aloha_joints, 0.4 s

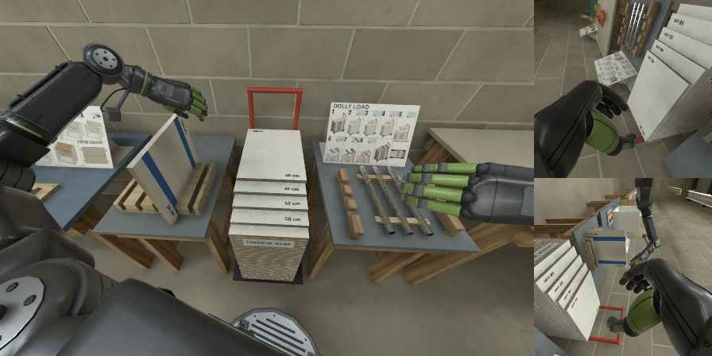R joints 95 82 -78 127 139 -46 -96, 382 -162 385, 64 45 -63, -45 88 17, 57, tips 15 11 124, 21 83 125, 3 82 126, -12 82 122, -28 84 110. L joints 88 80 -68 85 116 -67 -86, 516 442 362, 60 11 -79, -20 98 -1, 39, tips 15 -20 124, 21 -74 125, 4 -75 125, -12 -75 122, -28 -77 109. Torso joints 363. Base. Head 21 46. Camera 95 31 633, 65 24 -72, 35 -94 0
[1.536, 1.391, -1.182, 1.491, 2.033, -1.174, -1.506, 0.41, 0.015, -0.020, 0.124, 0.021, -0.074, 0.125, 0.004, -0.075, 0.125, -0.012, -0.075, 0.122, -0.028, -0.077, 0.109, 1.657, 1.431, -1.358, 2.208, 2.423, -0.808, -1.681, 0.59, 0.015, 0.011, 0.124, 0.021, 0.083, 0.125, 0.003, 0.082, 0.126, -0.012, 0.082, 0.122, -0.028, 0.084, 0.110, 0.363, 0.000, 0.000, 0.000, 0.361, 0.799]

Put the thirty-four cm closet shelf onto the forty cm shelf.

[1.537, 1.390, -1.182, 1.495, 2.029, -1.174, -1.501, 0.41, 0.015, -0.020, 0.124, 0.021, -0.074, 0.125, 0.004, -0.075, 0.125, -0.012, -0.075, 0.122, -0.027, -0.076, 0.109, 1.655, 1.434, -1.358, 2.206, 2.428, -0.810, -1.689, 0.59, 0.016, 0.010, 0.124, 0.021, 0.083, 0.125, 0.003, 0.082, 0.126, -0.012, 0.083, 0.122, -0.027, 0.084, 0.110, 0.363, -0.056, 0.077, -0.004, 0.360, 0.799]
